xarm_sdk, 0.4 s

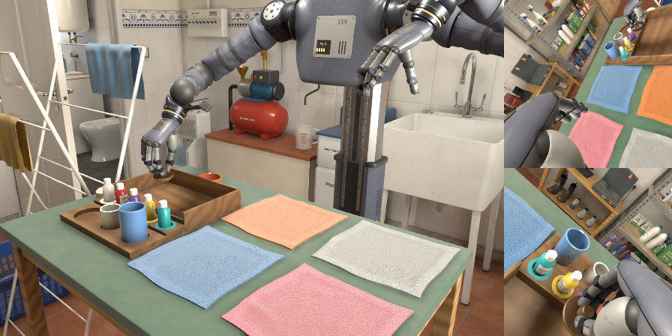R 549 -255 139, 0 0 -100, 100 6 0, 10, tips 15 35 124, 21 59 126, 4 61 125, -13 55 122, -28 57 109. L 380 280 382, 0 0 -100, -77 64 0, 96, tips 15 12 123, 21 -106 124, 4 -106 125, -13 -107 122, -28 -104 102. Base. Camera 1237 634 507, -73 -61 -32, -64 77 -1
right.set_servo_cartesian([549.1, -254.6, 139.1, -179.8, -0.1, 93.6])
right.set_gripper_position(91)
right.move_thumb(15.4, 34.8, 123.9)
right.move_index(21.0, 59.4, 125.8)
right.move_middle(4.2, 60.7, 125.0)
right.move_ring(-12.8, 54.9, 121.5)
right.move_little(-28.0, 57.0, 109.5)
left.set_servo_cartesian([379.9, 280.4, 381.9, 180.0, 0.2, -130.0])
left.set_gripper_position(850)
left.move_thumb(15.0, 12.0, 123.1)
left.move_index(21.1, -105.7, 124.2)
left.move_middle(4.0, -106.2, 125.3)
left.move_ring(-12.6, -106.9, 121.5)
left.move_little(-28.1, -104.4, 102.2)
base.move(0.0, 0.0, 0.0)

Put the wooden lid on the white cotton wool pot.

right.set_servo_cartesian([630.2, -273.0, 140.5, -180.2, 0.0, 87.0])
right.set_gripper_position(0)
right.move_thumb(16.0, 44.1, 121.0)
right.move_index(20.3, 52.0, 123.5)
right.move_middle(4.6, 57.3, 123.8)
right.move_ring(-12.8, 55.6, 121.5)
right.move_little(-27.9, 57.0, 109.5)
left.set_servo_cartesian([379.7, 280.5, 382.0, 180.0, 0.2, -130.0])
